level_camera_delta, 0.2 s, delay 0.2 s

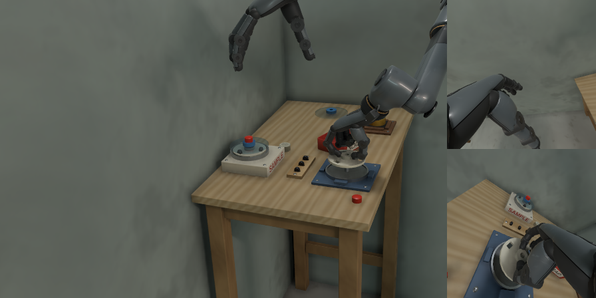R 254 562 1156, 1 100 1, -74 0 67, 11, tips 17 27 108, 26 65 109, 6 44 66, -13 42 59. L 64 217 853, 0 100 0, 100 0 0, 96, tips 17 13 122, 29 -106 123, 6 -107 125, -18 -107 121. Base. Camera 612, -4 41 91, 100 9 0

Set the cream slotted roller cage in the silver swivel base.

R501526501500500500496t501503499i500496498m500500500r500500500 L500500500 B500500500
